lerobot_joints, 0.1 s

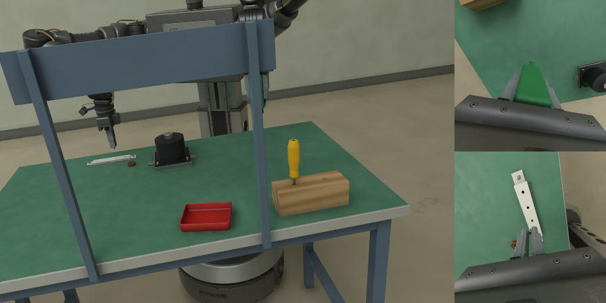R joints 97 38 -114 130 -71 -9 66, 396 -252 69, 1 0 -100, -92 -40 0, 8. L joints 135 48 -122 133 -72 23 -9, 396 316 254, 0 0 -100, 0 -100 0, 42. Torso joints 771. Base. Camera 1487 617 575, -85 -33 -41, -31 94 -10
{"right_j1.pos": 97.4, "right_j2.pos": 38.1, "right_j3.pos": -114.5, "right_j4.pos": 130.4, "right_j5.pos": -70.9, "right_j6.pos": -8.5, "right_j7.pos": 66.2, "right_grip.pos": 7, "left_j1.pos": 134.7, "left_j2.pos": 47.6, "left_j3.pos": -122.1, "left_j4.pos": 133.5, "left_j5.pos": -72.1, "left_j6.pos": 22.8, "left_j7.pos": -8.9, "left_grip.pos": 38, "t1.pos": 771.2, "forward.pos": 0.0, "left.pos": 0.0, "turn_left.pos": 0.0}

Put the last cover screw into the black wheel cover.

{"right_j1.pos": 97.5, "right_j2.pos": 28.1, "right_j3.pos": -115.4, "right_j4.pos": 133.7, "right_j5.pos": -69.5, "right_j6.pos": -10.2, "right_j7.pos": 88.3, "right_grip.pos": 0, "left_j1.pos": 135.0, "left_j2.pos": 47.6, "left_j3.pos": -122.0, "left_j4.pos": 133.5, "left_j5.pos": -72.1, "left_j6.pos": 23.1, "left_j7.pos": -8.8, "left_grip.pos": 27, "t1.pos": 770.5, "forward.pos": 0.1, "left.pos": 0.0, "turn_left.pos": 0.0}
